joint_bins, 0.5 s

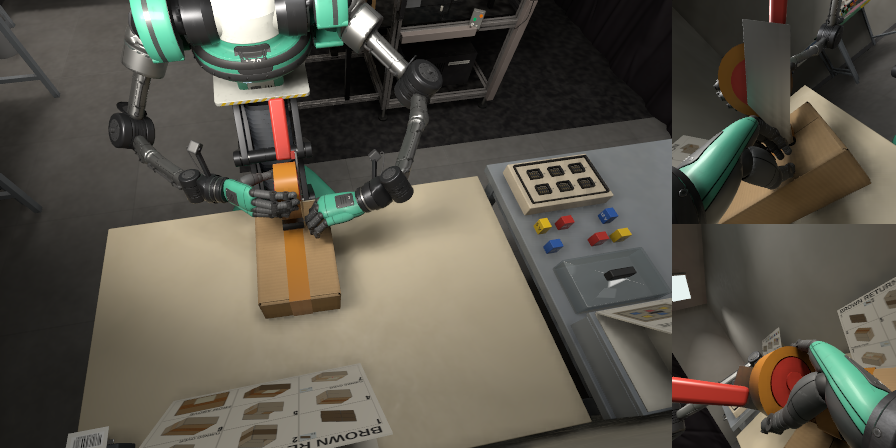R joints 27 33 -35 107 121 -27 -9, 471 36 1037, -18 98 -11, 90 21 39, 96, tips 15 -8 123, 21 112 120, 4 112 123, -12 109 121, -28 105 102. L joints 64 44 -59 80 120 -69 -72, 520 105 924, -1 -35 -94, 4 94 -35, 12, tips 15 -34 124, 21 -61 125, 4 -61 126, -12 -61 122, -28 -63 109. Torso joints 259. Base. Camera 988 57 1711, -50 9 -86, 17 98 0

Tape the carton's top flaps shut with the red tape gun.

112 129 134 142 126 128 114 239 128 128 128 128 128 128 128 128 128 128 128 128 128 128 128 128 128 128 128 128 128 128 65 128 128 128 128 128 128 128 128 128 128 128 128 128 128 128 128 128 128 128
